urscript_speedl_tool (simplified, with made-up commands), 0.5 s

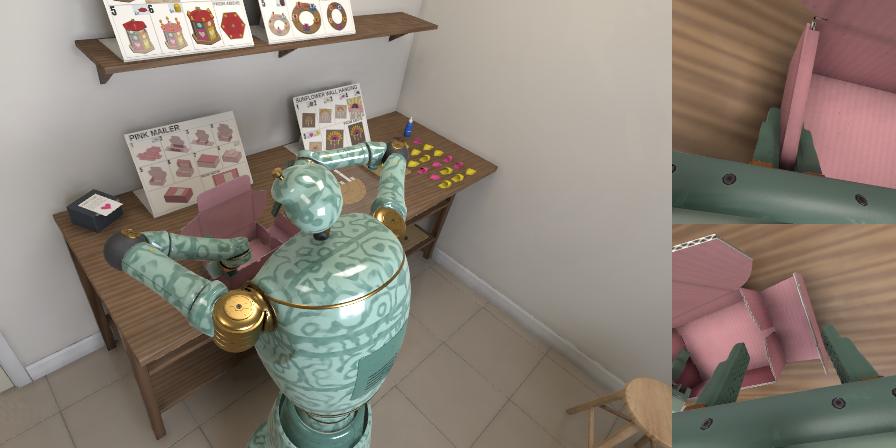R -58 874 1100, -30 95 5, 74 20 65, 73. L -249 996 899, -39 85 35, 66 -1 75, 9. Base. Camera 1819, 9 64 77, 99 -13 0

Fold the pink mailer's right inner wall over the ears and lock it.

right: speedl(in_tool([-0.011, 0.047, 0.104, 0.49, -0.01, -0.09]), a=5)
right: rq_move(59)
left: speedl(in_tool([0.000, 0.000, 0.000, 0.00, 0.00, 0.00]), a=5)
left: rq_move(255)
set_base([0.000, 0.000, 0.000])
